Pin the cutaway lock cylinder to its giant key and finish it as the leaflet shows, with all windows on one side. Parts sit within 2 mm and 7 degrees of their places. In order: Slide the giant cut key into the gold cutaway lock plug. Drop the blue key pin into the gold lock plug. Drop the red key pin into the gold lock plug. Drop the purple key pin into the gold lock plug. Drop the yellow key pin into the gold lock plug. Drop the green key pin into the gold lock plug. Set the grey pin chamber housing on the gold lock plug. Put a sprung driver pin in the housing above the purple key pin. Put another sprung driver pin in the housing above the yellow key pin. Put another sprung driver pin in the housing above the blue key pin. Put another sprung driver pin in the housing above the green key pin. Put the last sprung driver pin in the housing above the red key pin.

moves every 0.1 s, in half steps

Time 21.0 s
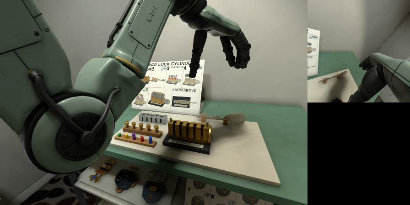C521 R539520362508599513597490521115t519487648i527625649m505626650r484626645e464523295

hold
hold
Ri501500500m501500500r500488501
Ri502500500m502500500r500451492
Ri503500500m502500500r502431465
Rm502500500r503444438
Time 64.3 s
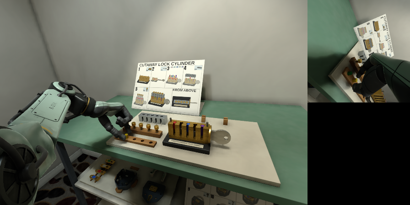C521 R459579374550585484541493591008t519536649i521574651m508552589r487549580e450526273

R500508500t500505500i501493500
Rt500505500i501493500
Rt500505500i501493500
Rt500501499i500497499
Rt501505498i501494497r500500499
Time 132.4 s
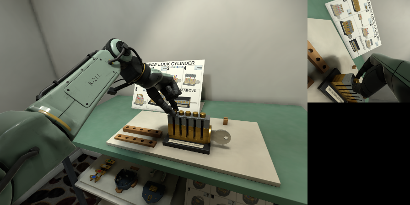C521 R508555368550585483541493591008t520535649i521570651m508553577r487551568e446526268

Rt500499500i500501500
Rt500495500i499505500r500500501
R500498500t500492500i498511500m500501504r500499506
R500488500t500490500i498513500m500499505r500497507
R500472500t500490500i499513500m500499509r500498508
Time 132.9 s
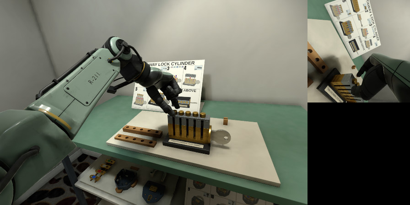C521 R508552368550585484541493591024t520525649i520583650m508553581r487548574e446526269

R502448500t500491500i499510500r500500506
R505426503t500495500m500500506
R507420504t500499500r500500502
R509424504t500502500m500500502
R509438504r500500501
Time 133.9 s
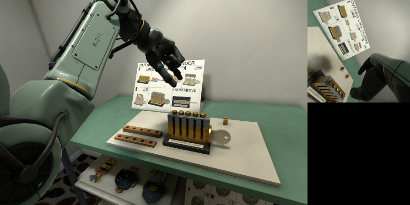C521 R511528369550585484541493591031t520521649i519591651m508552589r487549580e450526281

Rm499500501
hold
hold
hold
hold
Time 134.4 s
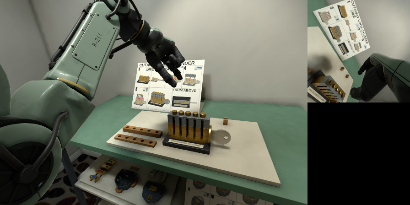C521 R511528369550585483541493591031t520521649i519591651m508552590r487549580e450526281

hold
hold
hold
hold
hold
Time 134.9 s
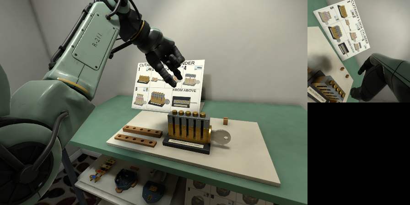C521 R511528369550585483541493591031t520521649i519591651m508552590r487549580e450526281

done
